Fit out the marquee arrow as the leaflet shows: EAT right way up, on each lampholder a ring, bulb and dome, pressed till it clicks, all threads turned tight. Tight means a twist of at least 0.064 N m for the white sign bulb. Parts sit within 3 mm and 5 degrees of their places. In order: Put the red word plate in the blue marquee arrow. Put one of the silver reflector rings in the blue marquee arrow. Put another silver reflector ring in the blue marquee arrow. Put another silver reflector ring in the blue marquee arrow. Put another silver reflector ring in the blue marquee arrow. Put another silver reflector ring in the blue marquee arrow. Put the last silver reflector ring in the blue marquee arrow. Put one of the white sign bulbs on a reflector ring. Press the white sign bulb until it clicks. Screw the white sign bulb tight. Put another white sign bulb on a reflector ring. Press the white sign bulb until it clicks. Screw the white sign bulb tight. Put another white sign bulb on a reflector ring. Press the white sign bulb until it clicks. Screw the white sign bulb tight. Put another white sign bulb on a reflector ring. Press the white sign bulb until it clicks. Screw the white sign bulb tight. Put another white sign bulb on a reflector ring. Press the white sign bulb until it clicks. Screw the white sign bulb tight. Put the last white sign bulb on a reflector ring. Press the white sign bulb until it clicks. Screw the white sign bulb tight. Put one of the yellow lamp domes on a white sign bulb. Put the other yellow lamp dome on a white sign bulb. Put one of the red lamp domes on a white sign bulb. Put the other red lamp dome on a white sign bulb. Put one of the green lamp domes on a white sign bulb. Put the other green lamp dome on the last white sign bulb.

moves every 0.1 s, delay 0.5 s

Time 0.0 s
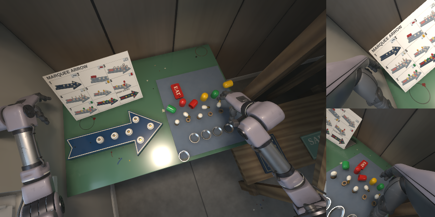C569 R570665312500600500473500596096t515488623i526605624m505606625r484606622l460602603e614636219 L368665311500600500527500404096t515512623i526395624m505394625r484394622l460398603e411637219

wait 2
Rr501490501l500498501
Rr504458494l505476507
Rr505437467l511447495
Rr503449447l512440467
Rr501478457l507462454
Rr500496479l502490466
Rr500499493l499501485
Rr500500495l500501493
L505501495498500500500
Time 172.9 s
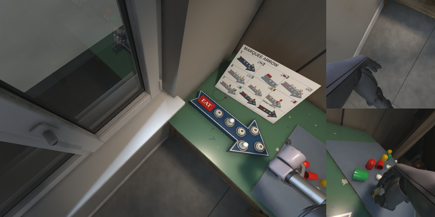C569 R655712254501600500591499459017t515531623i522563625m505564624r488541558l473538554e634612201 L461769140530561426519421442096t515512623i526395624m505394625r484394622l460398603e467642151

R463495540501482500500
R463497540501482500500
R465501538500483500500
R469504534500485500500
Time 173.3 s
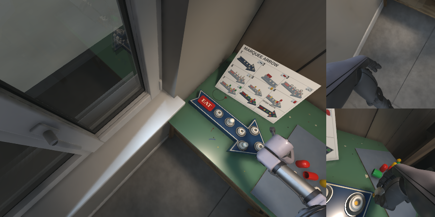C569 R640704271500600500598499482017t515531623i522563625m505564624r488542556l473539552e628620203 L462769140530561426519421442096t515512623i526395624m505394625r484394622l460398603e467642151

R479506523501490500500
R489506512501495500500
R496505504
R499503501
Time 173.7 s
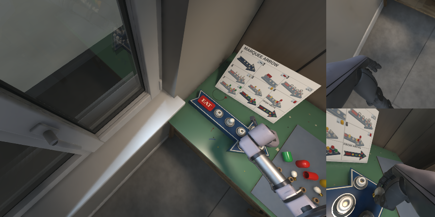C569 R623702289500600500599500510017t515531623i522563625m505564624r488543555l472540551e612636207 L461769140530561426519421442096t515512623i526395624m505394625r484394622l460398603e467642151

hold
R500501500
hold
hold
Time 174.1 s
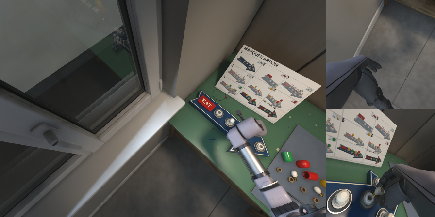C569 R614704299500600500597500526017t515531623i522563625m505564624r488543555l472540551e600644212 L461769140530561426520421442096t515512623i526395624m505394625r484394622l460398603e467642151

R500500500500499500500
hold
hold
R500502500
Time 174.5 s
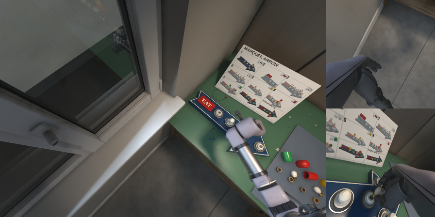C569 R613705300501600500597499526017t515531623i522563625m505564624r488543555l472540551e599644212 L461769140530561426519421442096t515512623i526395624m505394625r484394622l460398603e467642151

R500504500
R499506500
R499508500499500499500
R499508500
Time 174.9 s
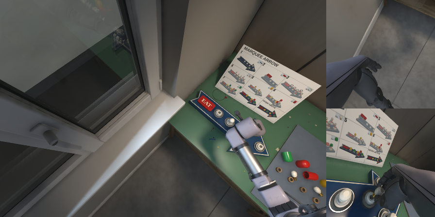C569 R613705300500600500596499527017t515531623i522563625m505564624r488543555l472540551e599644212 L461769140530561426519421442096t515512623i526395624m505394625r484394622l460398603e467642151

R500506500
R500504500
R500502500
R500501500
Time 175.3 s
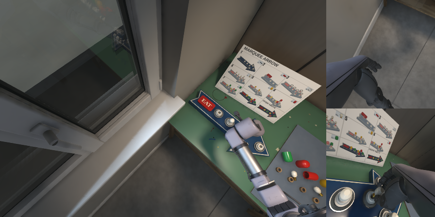C569 R613707300501600500596499527017t515531623i522563625m505564624r488543555l472540551e599645212 L461769140530561426519421442096t515512623i526395624m505394625r484394622l460398603e467642151

hold
hold
R501500500500521500500
R501500500501542501500
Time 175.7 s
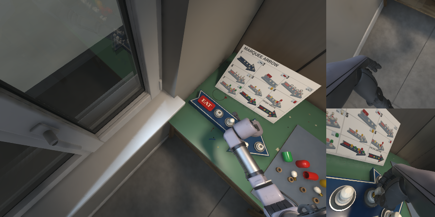C569 R613709300501600499596499527017t515531623i522563625m505564624r488543555l472540551e597646213 L461769140530561426519421442096t515512623i526395624m505394625r484394622l460398603e467642151

R501499500500551501500
R501499500500552500500t501511497i500494498m500495498
R501499500500551500500t500504499i500498499m500498499
R501499499500546500500t500499500i500501500m500501500
R501499499499530500500
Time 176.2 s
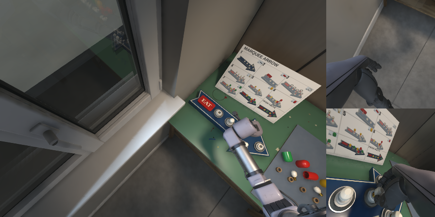C569 R613710300501600500599499516017t515531624i522563625m505563624r488543555l472540551e595647215 L462769140530561426519421442096t515512623i526395624m505394625r484394622l460398603e467642151

R500499500499511500500i500501500m500501500
Rt501500500i500501500m500501500
Rt501498500i500503500m500503500
Rt500495500i500505500m500505500r500499503l500499502
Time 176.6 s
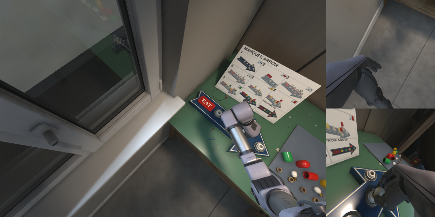C569 R614710300500600501583500444018t515530624i522564625m505564624r488543555l472540551e591648233 L461769140530561427519421442096t515512623i526395624m505394625r484394622l460398603e467642151

Rt500494500i500505500m500505500r500498506l500499504
Rt500496500r500498507l500499505
R500500500500496500500m500502501r500498506l500499505
R500500500500478500500i500501501r500499504l500499504
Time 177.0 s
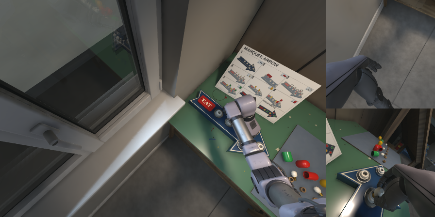C569 R614709300500600500564500424021t515528624i522565625m505565625r488543555l472540551e591646239 L461769140530561426519421442096t515512623i526395624m505394625r484394622l460398603e467642151

R500500500500459500500r500500503
R499501499500449500500r500500502
R500500499500446500500
R500500500501446500500
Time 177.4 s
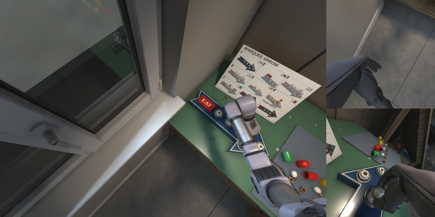C569 R614709300500600500565500424032t515523624i523570625m505570625r489541561l473539555e591646239 L461769140530561426519421442096t515512623i526395624m505394625r484394622l460398603e467642151

R500500500501447500500
R499500499501447500500
R499499499501447500500
R500499499501446501500
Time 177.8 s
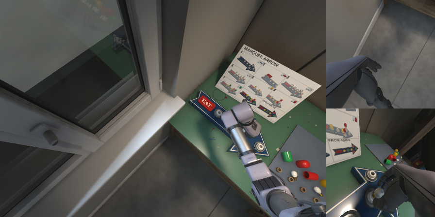C569 R614709300500600500593500464034t515523624i523571626m505572626r489540565l473538559e591648228 L461769140530561426519421442096t515512623i526395624m505394625r484394622l460398603e467642151

R500499500501447501500
R500499500501446501500
R499500499500449501500
R500499499500454501500
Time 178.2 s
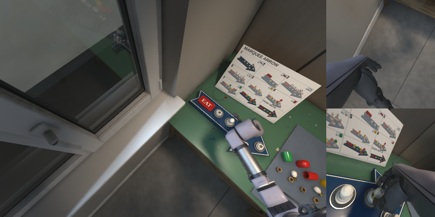C569 R614710300500600499591500541034t515522624i523571626m505572626r489540566l473538559e600644210 L461769140530561426519421442096t515512623i526395624m505394625r484394622l460398603e467642151

R501499500501460501500
R501499500501465501500
R500499500500466501500
R500499501499468501500
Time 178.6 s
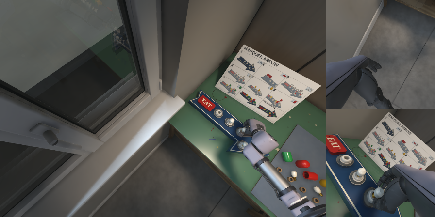C569 R613709300501600499534500594034t515522624i523571626m505572626r489540566l473538559e619630202 L462769140530561426519421442096t515512623i526395624m505394625r484394622l460398603e467642151

R501499501500469501500
R500499500500467500500
R500499500499465500500
R499498501499464501500t500499501i500498500m500499500
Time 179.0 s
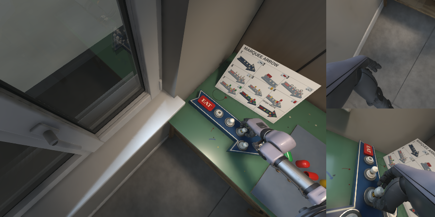C569 R614710299501600500474500596034t515522624i523571626m505572626r489540566l473538559e631618208 L461769140530561426519421442096t515512623i526395624m505394625r484394622l460398603e467642151

R499498501499460501500t500503501i499494500m500496500
R500499500499453501500t500506501i499493500m500492500
R500499501499448501500t500510500i499493500m500494500
R500499501499447501500t500506500i499494500m500494500
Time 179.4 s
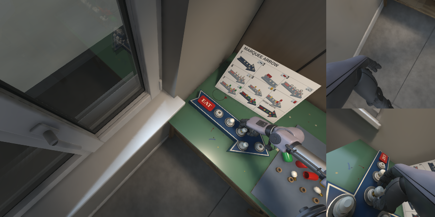C569 R614710299501600500433501574034t515522624i523571626m505572626r489540566l473538559e637610219 L462769140530561427519421442096t515512623i526395624m505394625r484394622l460398603e467642151

R500499500499474500500i500497499m500498499
R500500500499516500500t501505498i500494498m500497498
R501500499499544499500t501512496i499493498m500496498r500500497l500500498
R500500499500552500500t502515495i499492498m500494498
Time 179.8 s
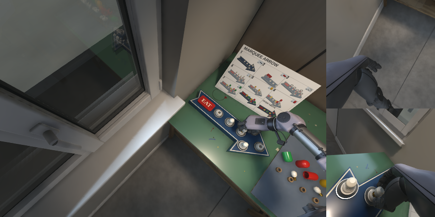C569 R614710299501600500403501523027t515525625i522566626m505568626r489540566l473538559e634616230 L462769140530561426519421442096t515512623i526395624m505394625r484394622l460398603e467642151

R500500499500550500500t502515495i499490497m500493497r500500497l500500497
R500500500500543500500t502515495m500493497r500500497
R500500500501538500500m500492497l500500498
R500500500501535500500m500493498r500500497l500500498
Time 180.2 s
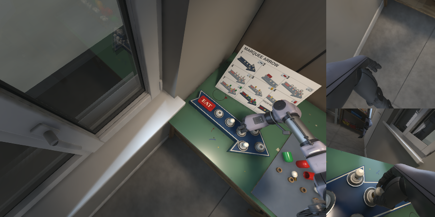C569 R614710299500600500400500491019t515529625i522564626m505563625r489540566l473538559e628622236 L461769140530561427520421442096t515512623i526395624m505394625r484394622l460398603e467642151

R500500500501533500500i499490497r500501497l500500498
R500499500501532500500l500501498
R499499500501532500500r500501497l500501498
R499500500501534500500r500501498l500501498
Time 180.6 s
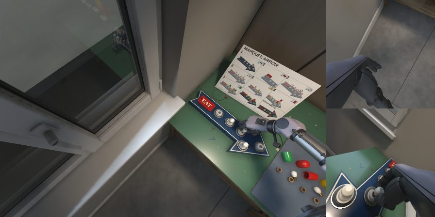C569 R614710299501600498419502558017t514531624i522563626m505563625r489540562l473538556e637611224 L461769140530561426519421442096t515512623i526395624m505394625r484394622l460398603e467642151

R499500501501535500500
R499500501501538499500
R499500501501545499500m500493497r500501499l500501499
R500500501501550499500
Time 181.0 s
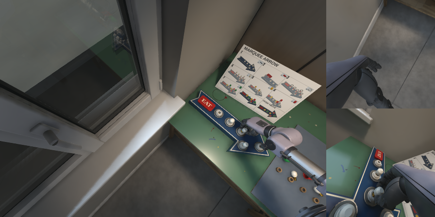C569 R614710299500600499456501590017t515531624i522563626m505563625r488541559l473538554e635614213 L461769140530561426519421442096t515512623i526395624m505394625r484394622l460398603e467642151

R500499501500552500500
R500499501500554500500
R500500501500555499500
R500499501500554499500
